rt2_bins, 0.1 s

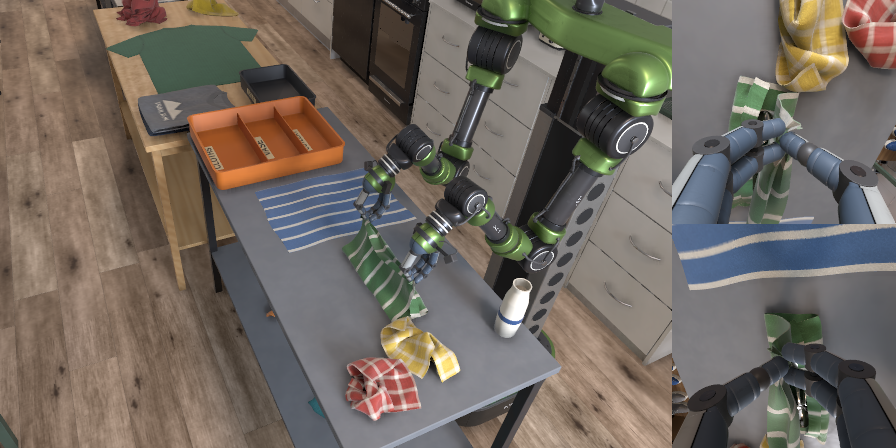R 544 -46 135, 20 0 -98, -98 -1 -20, 0, tips 0 -5 141, 12 7 145, -12 6 144. L 549 196 135, 20 0 -98, 97 15 20, 0, tips 0 5 142, 12 -7 145, -12 -6 145. Base. Camera 1150 924 1083, -35 -67 -65, -90 42 5

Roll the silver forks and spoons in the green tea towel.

0 122 128 127 128 128 128 255 128 128 128 128 128 128 128 128 128 122 128 127 128 127 128 255 128 128 128 128 128 128 128 128 128 128 128 128
